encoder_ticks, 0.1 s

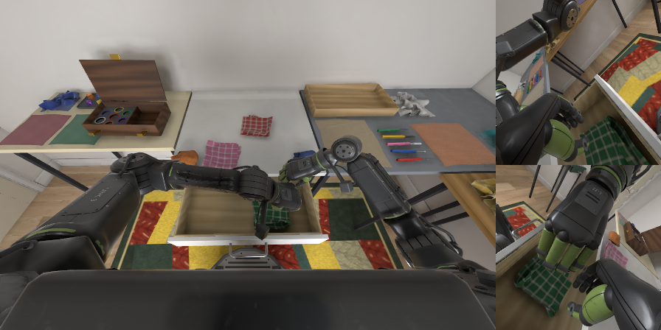R joints 21 39 -24 112 75 -86 -52, 379 -164 826, 4 0 -100, 0 100 0, 25, tips 15 27 125, 21 67 125, 4 67 125, -12 68 122, -27 69 110. L joints 60 14 -91 116 44 -60 11, 294 -119 828, 17 0 -99, 0 100 0, 25, tips 15 -27 124, 21 -67 126, 4 -67 125, -13 -67 122, -27 -69 109. Torso joints 400. Base. Head 0 55. Camera 94 -2 1362, 57 0 -82, 0 -100 0
2283,2494,1773,3325,2901,1069,1456,25,15,27,125,21,67,125,4,67,125,-12,68,122,-27,69,110,2735,2212,1013,3369,2547,1364,2178,25,15,-27,124,21,-67,126,4,-67,125,-13,-67,122,-27,-69,109,400,0,0,2048,2047,2674

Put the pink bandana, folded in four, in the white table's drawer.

2303,2490,1771,3339,2904,1054,1483,25,15,28,124,21,66,125,4,67,125,-12,68,122,-27,68,110,2752,2264,1028,3416,2583,1361,2166,24,15,-27,124,21,-67,125,4,-67,125,-13,-67,122,-27,-69,109,400,0,0,2048,2045,2674
